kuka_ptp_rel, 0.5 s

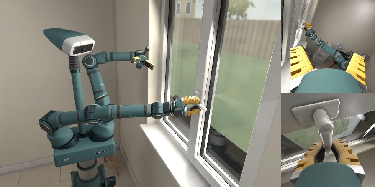R joints -45 80 42 32 -11 -14 52, 560 520 1418, 52 81 26, -10 -25 96, 15. L joints 49 -47 -25 113 61 87 112, 151 398 1527, 98 -21 -7, -17 -92 36, 87. Torso joints 192. Camera 1244 -7 1807, -87 31 -38, 33 94 0

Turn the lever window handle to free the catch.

R: PTP_REL {A1 1.03, A2 -0.92, A3 0.07, A4 2.70, A5 0.68, A6 -1.17, A7 0.05}
R: GRIP(1.5)
L: PTP_REL {A1 0.06, A2 -0.17, A3 0.04, A4 0.07, A5 -0.02, A6 0.04, A7 0.05}
